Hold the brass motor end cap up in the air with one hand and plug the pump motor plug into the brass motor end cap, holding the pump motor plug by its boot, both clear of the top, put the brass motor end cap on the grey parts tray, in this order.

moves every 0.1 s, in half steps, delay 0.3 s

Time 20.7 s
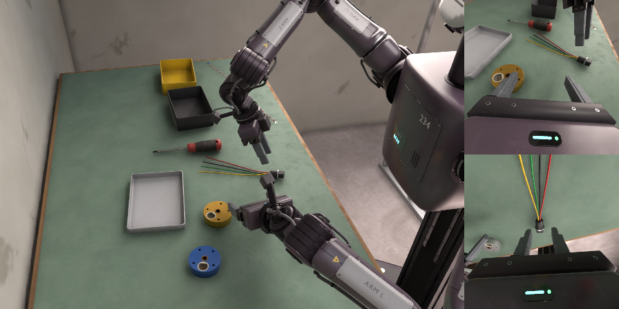C539 R529690477543589487520504598037e555595533 L516692438466548581592501539092e597677340

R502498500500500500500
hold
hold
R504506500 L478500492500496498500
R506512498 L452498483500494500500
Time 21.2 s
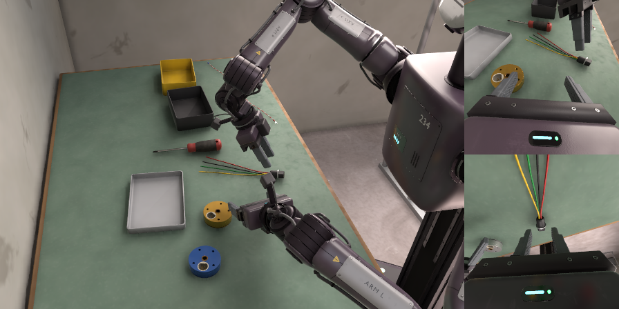C539 R530691475548587488523500597037e550601531 L516692439466548581592501539092e597677340

R508516498 L438498479500492500500
R508518498 L436500477500490500500
R508518498 L446506485500492500500
R508518498 L460512493500494500500
R510520498500502500500 L476518504
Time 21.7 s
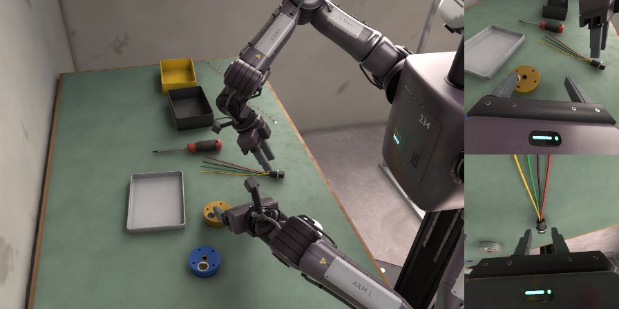C539 R531694475549587488523500597037e550602531 L505692435462549579590500543092e593676341

R510520498 L488524510
R508518498 L494526512500498500500
R508516498 L496524512
R506514498 L496520510
R506512498 L498516508
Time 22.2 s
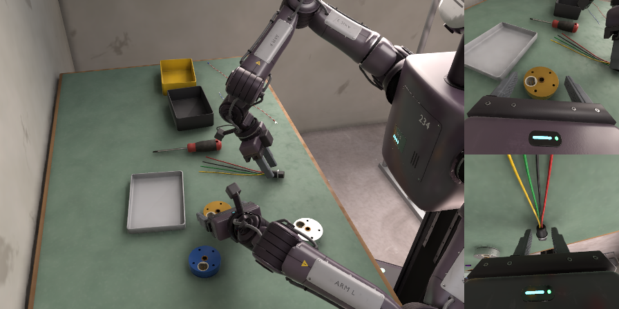C539 R533700474549587488524500597037e549605532 L496698435460549578589499546092e589676345

L500508504
hold
hold
R502498500500500500462 L502498500500500500460
L502498500500500500460
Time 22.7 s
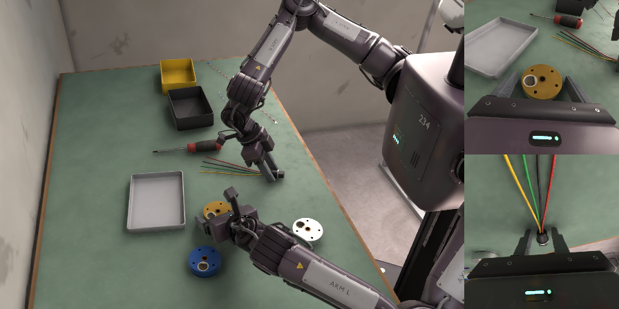C539 R534703474548587488524500597037e548607532 L495702437459548577588500547092e588678347

L502498500500500502460
hold
L502500500500500500460
L502498500500500500460
L502498500500500500490
L502498500500500500490
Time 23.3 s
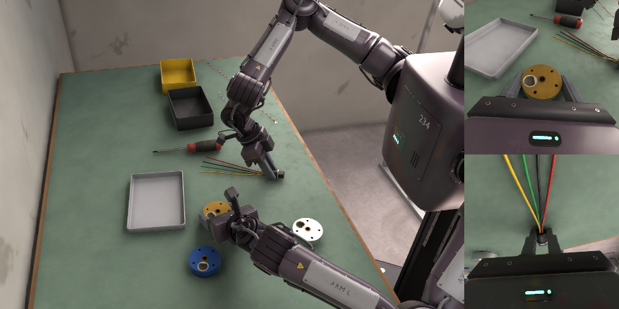C539 R534703474549587488524500597018e548607532 L495702437459548577588500547072e589678347

R502488500 L502488500500500500490
R502470500 L502470500
R502454500 L502448500
R504444500e510480500 L504438500
R504446500 L504442500
R502458500 L502454500
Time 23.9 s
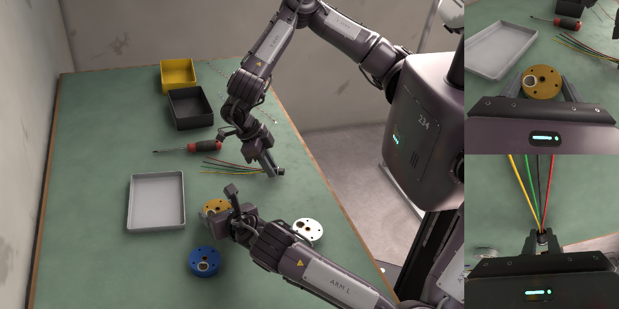C539 R533699474549587488524500597018e549605533 L495698437459549577588500547072e588677347

R502472500 L502470500
L500484500
hold
R502500500
hold
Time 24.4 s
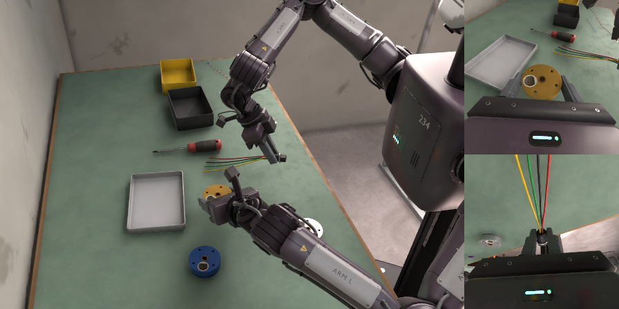C539 R534688474548587488524500597018e552600533 L495687437459549577588500547072e585673346

hold
L504496498
R506498500 L506494498
hold
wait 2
R494488502492498508500 L508492510498498494500
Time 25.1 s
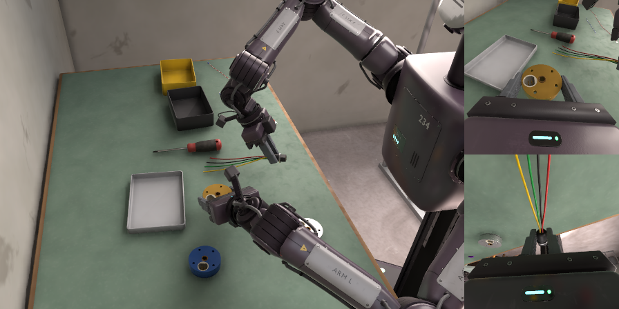C539 R534688474549587488524500597018e552600533 L495687437459548577588500547072e585673346

R486478504484496516500 L514484520494496488500
R482472508478496520500 L518478530492494484500
R480468510474494522500 L519476532490494480500
R478466510472494522500 L519476534490494480500e455476535
R476466510472494524500 L519476532490494480500
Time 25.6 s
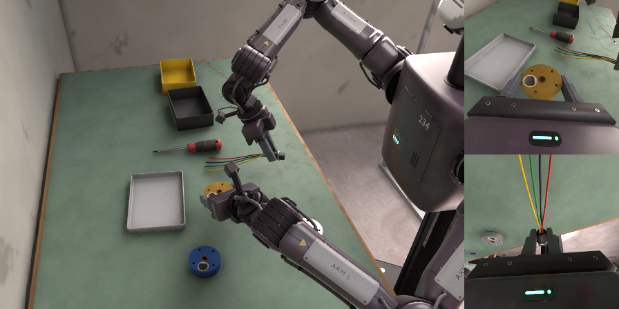C539 R532686474544588483523507597018e555599538 L497686439460552576588497548072e583672347

R474464508472494524500 L521476532490494478500e455458531
R476462508472494524500 L521474532490494478500e456442525
R476462508472494524500 L521474532490494480500e460438525
R478462508472494524500 L523474532490494480500e462438529
R478462506472496524500 L523474532490494478500e463434533
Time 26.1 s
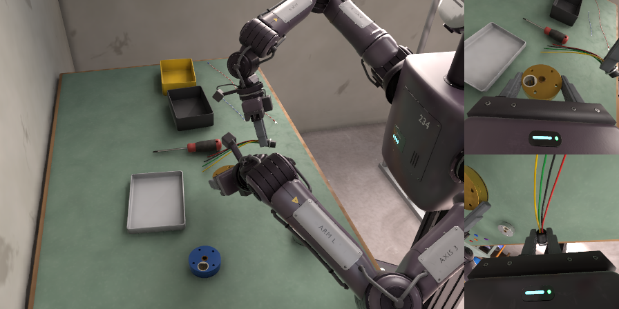C539 R525677477526589462512536592018e566602553 L502680448468566568583484554072e572664355

R478462506472496524500 L522474530490494478500e467436537
R476460506472494524500 L522474530490494480500e471434540
R476460508472494524500 L523474532490494480500e475438544
R478458508474494526500 L523472532490494480500e477434546
R480458508472494526500 L523472532490494480500e483436546
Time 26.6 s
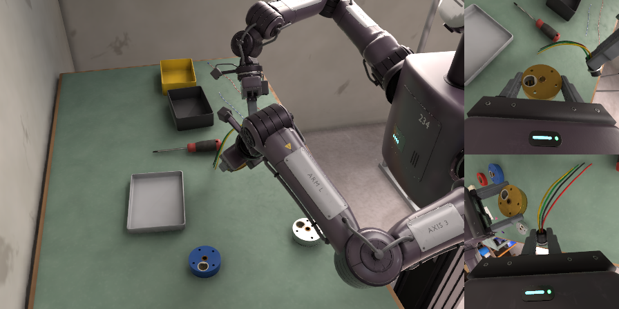C539 R518667479509579440497561580018e577611565 L507674458480578559575474561072e562647363

R480458508472494524500 L524472530490494478500e487438554
R478458508472494524500 L522474530490492478500e493436554
R480460506472494524500 L522474530490494480500e499434554
R482464502474496522500 L523472532490494480500e503434562
R488476488480496518500 L524472530490494480500e507440566
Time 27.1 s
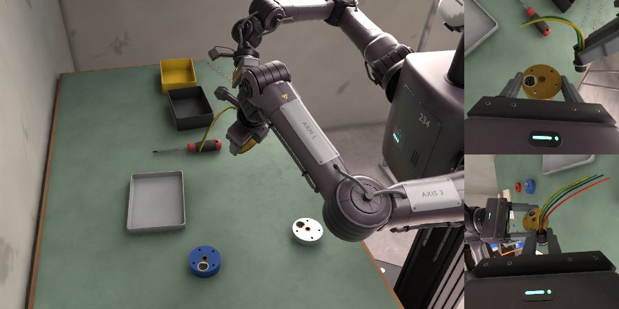C539 R511656482496561421476576560018e585621572 L513667467494586550565466568072e557629376

R494492476486498512500 L522476528492494482500e511444564
R503506466492498506500 L518478522494496484500e515454554
R509514464496500504500 L514482514496496490500e511466544
R512514472498500502500 L508490506498498494500e508484528
R510508484
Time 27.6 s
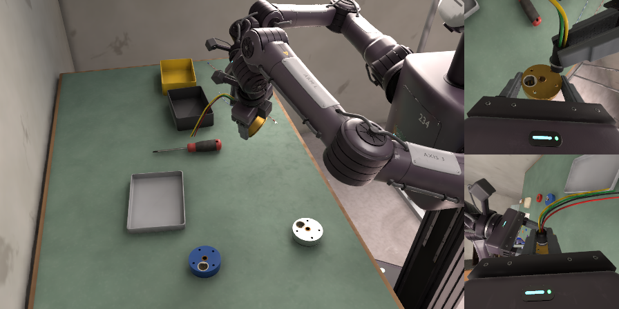C539 R506649481491543410460581542018e588627574 L518661477508591541553461575072e559612391

R508504492 L504496496500500500500
hold
hold
hold
L504498498
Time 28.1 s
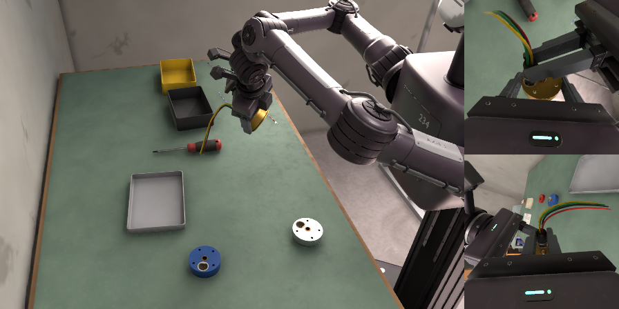C539 R508652475491541409458581541018e587627573 L520659479513591540549460577072e560608396

hold
R502496498 L506498496
L506498496
hold
hold
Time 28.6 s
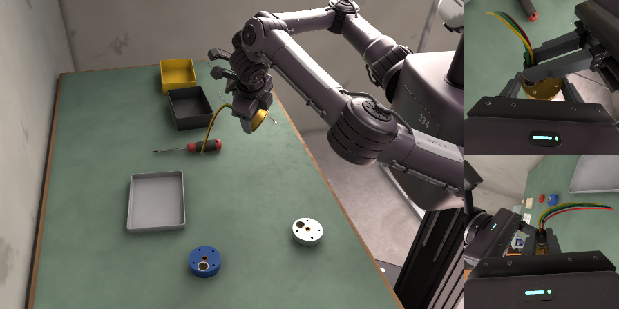C539 R508652475491541409458581541018e587627573 L520660479513591540549460577072e560608396

hold
hold
hold
hold
hold
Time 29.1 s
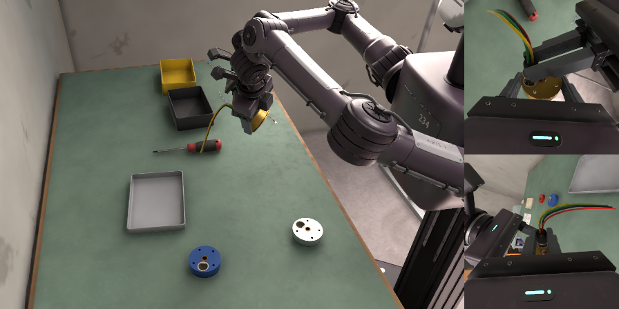C539 R508652475491541409458581541018e587627573 L520660479513591540549460577072e560608396

hold
hold
hold
hold
hold
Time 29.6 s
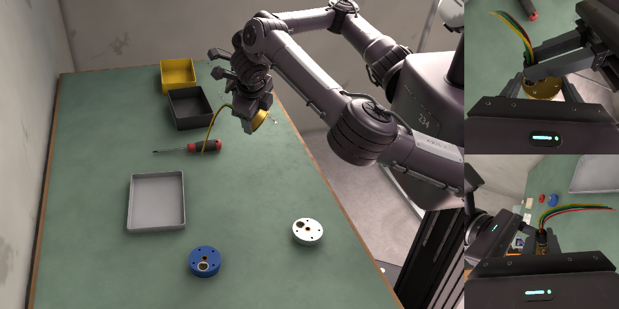C539 R508652475491541409458581541018e587627573 L520660479513591540549460577072e560608396

R504500494
R506504492
R510504492
R512504494498500500500
R510502496
R508502498
R510502496
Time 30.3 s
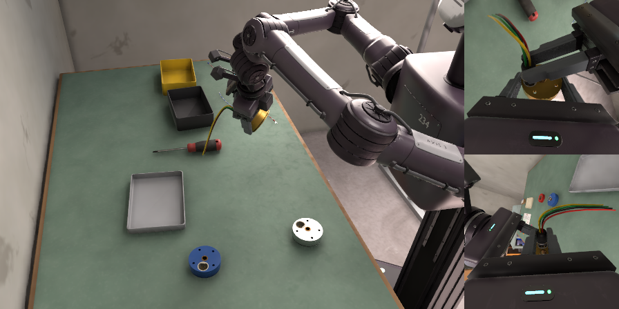C539 R509653474490540409458581541018e587627573 L520660479513591540549460577072e560608396

R512504496
hold
hold
R506500496
hold
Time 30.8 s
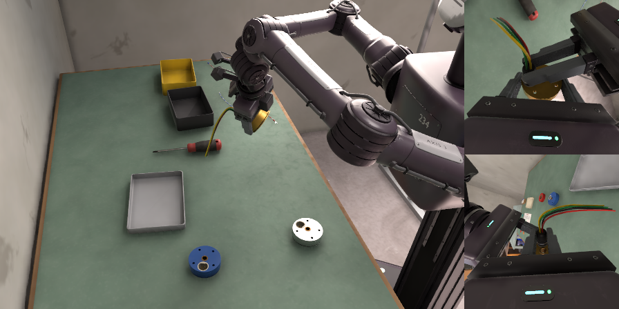C539 R510654474490540409458582540018e589629574 L520660479513591539549460577072e560608396

R508502496500498500500
R518506492494494502500
R526512490492494502500
R526514492506502498500
R524512492518508494500
R520508490504498498500
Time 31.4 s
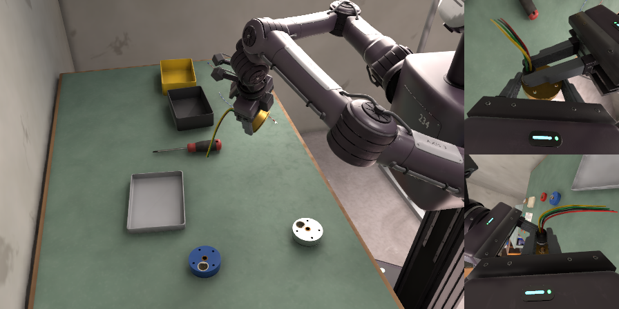C539 R511655473491537407456582537018e589630574 L520660478513591539549460577072e560608396

R518508490488486502500
R516510492498494496500
R516508494514506492500
R518506492504498496500
R520506490488486502500
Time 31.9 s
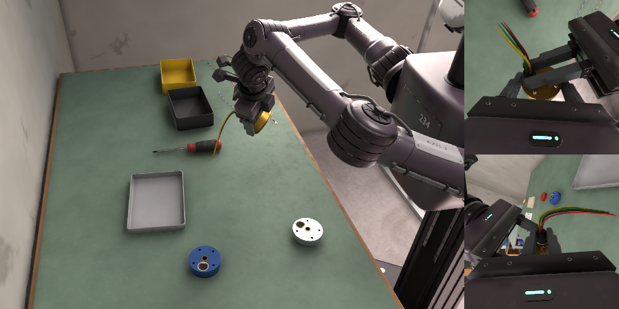C539 R513656473490537408456582538018e591632575 L521661478514591539549460577072e560609396

R516508492498494498500
R514508494516506492500
R516506494504498496500
R518504492486486502500
R516508494498494496500
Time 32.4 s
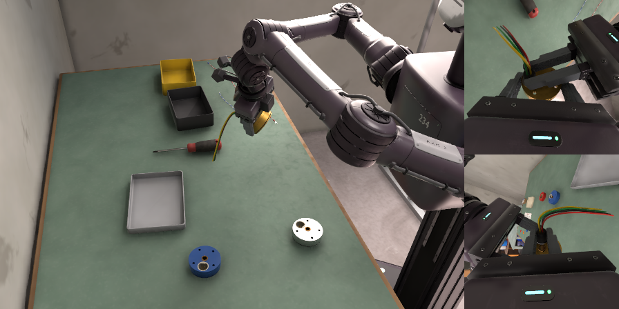C539 R513656473488540409458581541018e591632575 L521661479514591539549459577072e560609396

R514508494516506492500 L492490500
R516506492508500496500
R516502492490488500500
R508500496492490498500
R502498498502498496500
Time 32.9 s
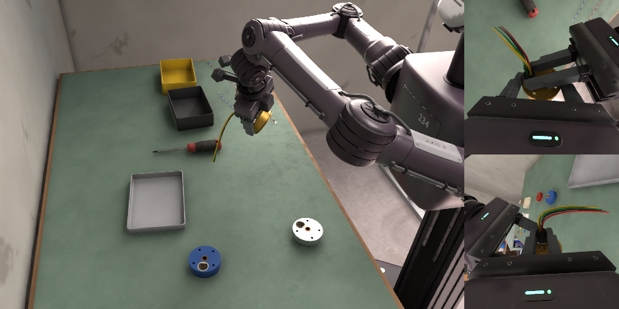C539 R514657473487542410459580544018e592632575 L521660479515591539549459577071e560609396

R496494498
R494490500
R496492500
hold
hold
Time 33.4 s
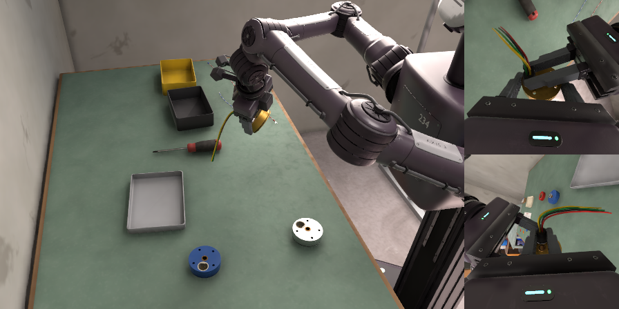C539 R513656473490539409458581540018e590631575 L520660479513591540549459577072e560608396

hold
hold
hold
hold
hold
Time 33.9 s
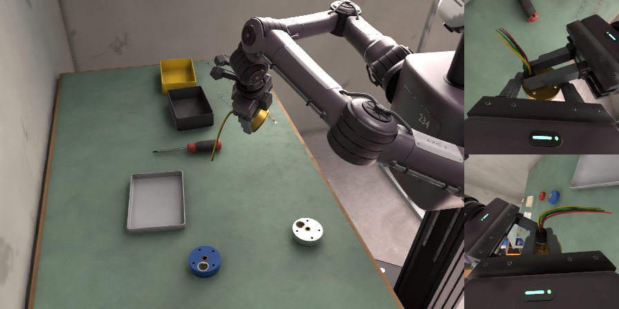C539 R512655473490540409458582540018e590630574 L520659479513591540549459577072e560608396

R504498500
R506500498502500500510
hold
R506498498
hold
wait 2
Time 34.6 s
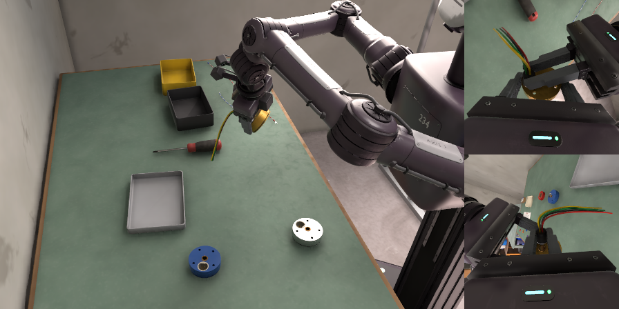C539 R512656473490540409458581540018e590630574 L520660479513591540549459577072e560608396

R502496504
R506486526
R507476554 L500498496500498502500
R505472576504500504500 L484504490500494510500e500498490
R501474588510498506500 L464512479500490518500e500494476
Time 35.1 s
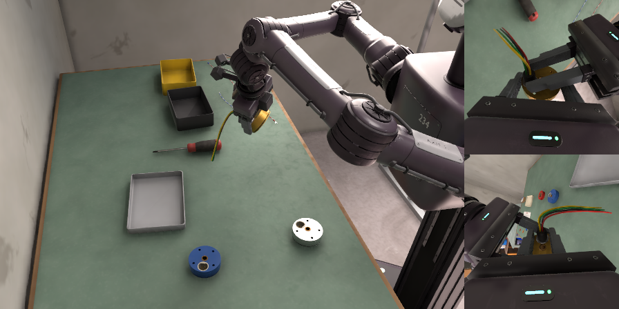C539 R513655474491540409458581540028e590630575 L520660479513591540549460577072e560608396

R497484594516498510500 L446516471500486524500e505490464
R489494594520498514500 L439520467500484528500e503494464
R484498596524496516500 L435520465499482532500e499506466
R485502592526496516500 L439518467500482530500e498510472
R491500562520498512500 L458512477500488520500
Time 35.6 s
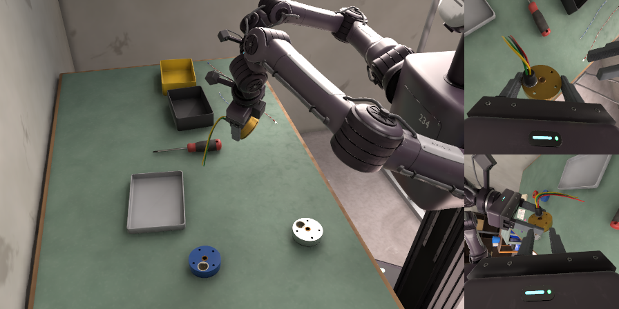C539 R512650497488547412453575547028e595636576 L510664474496592539548467582072e561607390

R498498530 L480504488500494512500
R500498518506498504500 L490498492500496508500
R500500516506498504500 L492500492500498506500
R500500516506500502500 L490500492500498506500
R500500516506500502500 L490500492500496506500
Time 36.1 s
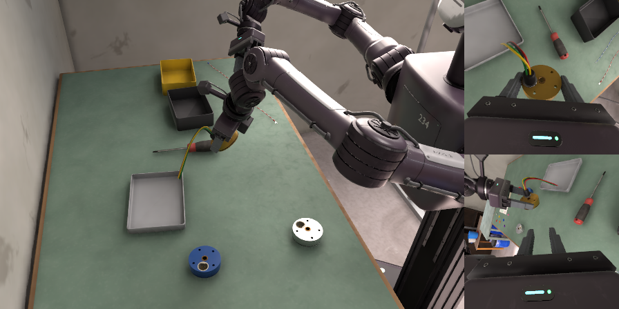C539 R509650514484558420445562556028e593632576 L498668469474589537544477587072e561609383

R500498514506500504500 L492500492500496506500
R500498516506500504500 L492500492500498506500
R500498514504500504500 L492500492500498506500
R498500512504498502500 L492500492500496506500
R498500516506500502500e496482496 L492500492500496506500
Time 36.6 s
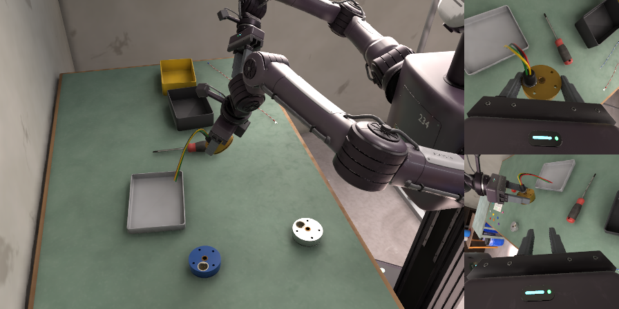C539 R508651519483562423443557559028e593631575 L494669467468588536542479588072e560609382

R495500536510500508500e502472496 L474504486500494514500
R491498566516498514500e510448496 L452512473500488524500
R489498578520498514500e512434492 L439518465500482530500e492532488
R491498568518500512500e510440492 L435520465499482532500e492534490
R495500540512500506500 L433518463499482532500
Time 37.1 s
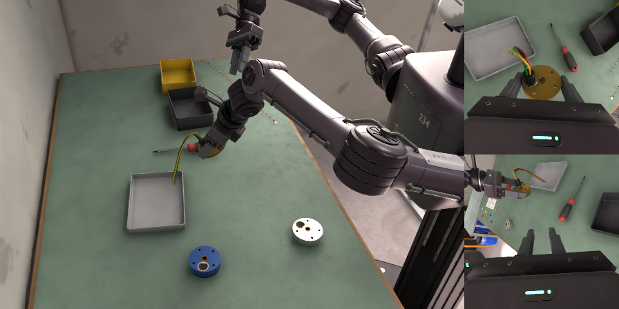C539 R507651526480565427440551562028e592628575 L488671465458584534540484590072e560610380

L435516463499482532500
R504500500 L437516463499482532500
L437516465499482532500
L441522467500482530500
L448530469498484528500
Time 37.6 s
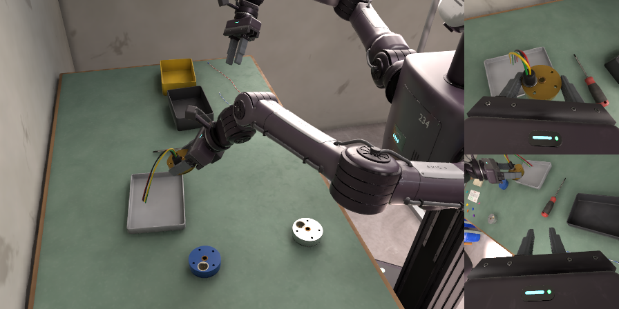C539 R504651539476572434436539566028e595617574 L469677455431568524527494596072e559617377

L462544475498490522500
L478558486500494514500
R506498498 L492562492
L500558498500498504500
L504542498
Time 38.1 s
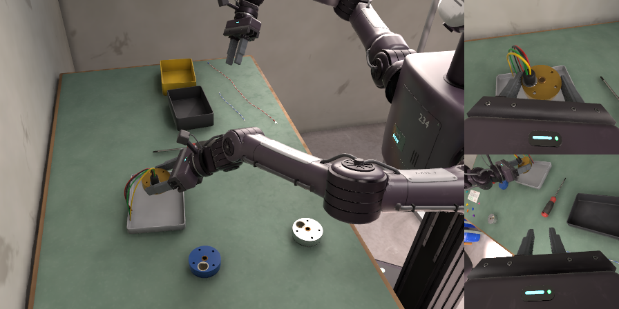C539 R504651539476572434436539566028e595617574 L455688448414550512514500599072e557626379

L506526500
L504510498
hold
hold
hold
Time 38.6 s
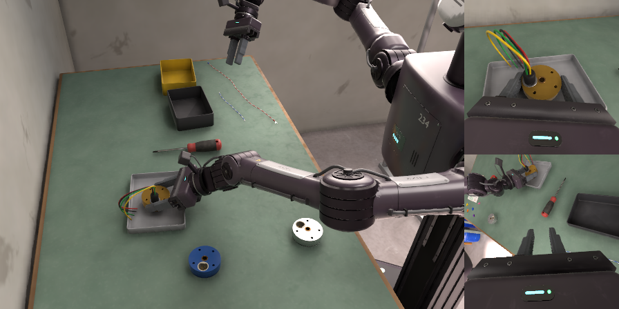C539 R504651539476572434436539566028e595617574 L454700447413548511513501599072e556634381

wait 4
L502502500500500500516
hold
R504500498
hold
L502500498
hold
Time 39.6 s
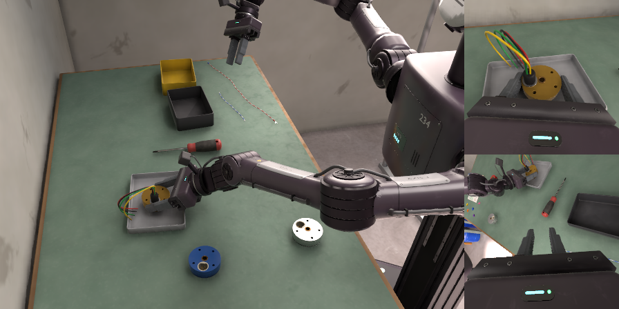C539 R505651539476572434436539566028e595617574 L454700447413548511513501599072e556634382

L506492496
L520480496e502484494
L536466495
L552456493
L564452489
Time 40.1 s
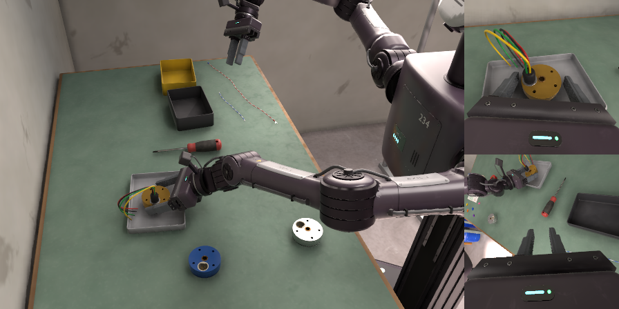C539 R505652539476572434436539566028e595617574 L455700447413548511513501599088e556634381

L576448489
L582446489
R504498498 L586446489
L586446489e519476466
L584448489e516476474
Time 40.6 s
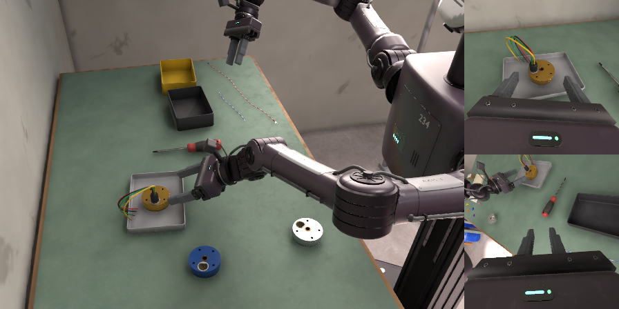C539 R505652539476572434436539566028e595617574 L471688445413548511513501599088e559625371

L578452489e512480482
L562460491
L544472493
L524486496
hold
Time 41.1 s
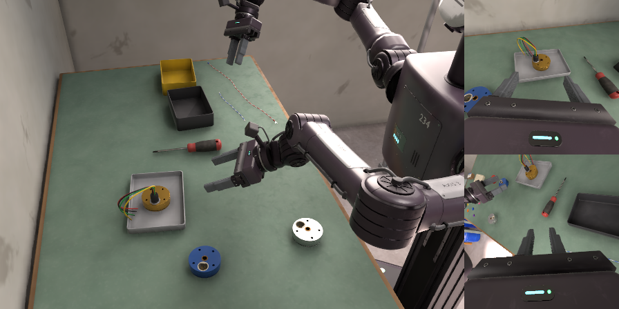C539 R505651539476572434436539566028e595617574 L493674442413548512513501599088e564619361

hold
L502498498
hold
hold
L502496498
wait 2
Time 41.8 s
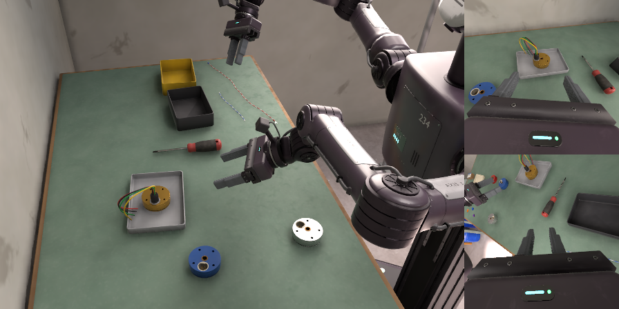C539 R505652539476572434436539566028e595617574 L497671442413548511513501599088e564618360

hold
hold
hold
hold
hold
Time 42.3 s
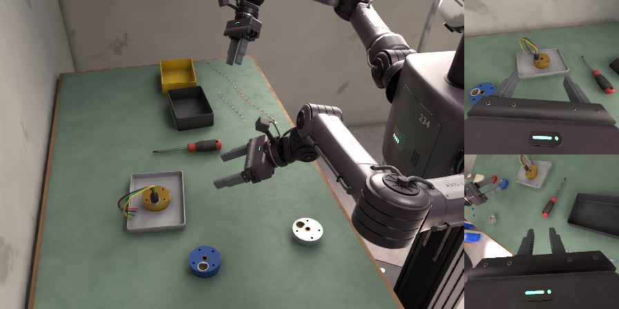C539 R505652539476572434436539566028e595617574 L497671441413548511513501599088e564618360

hold
hold
hold
hold
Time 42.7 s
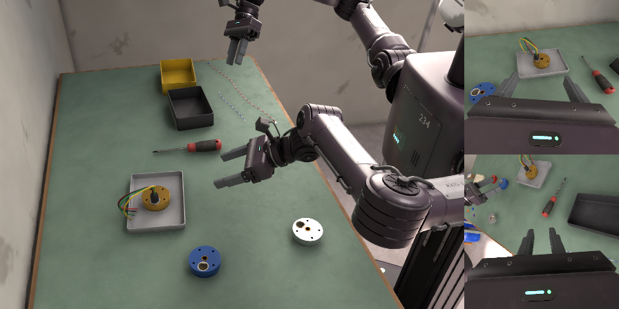C539 R505652539476572434436539566028e595617574 L497671441413548511513501599088e564618360

hold
hold
hold
hold
hold
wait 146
done
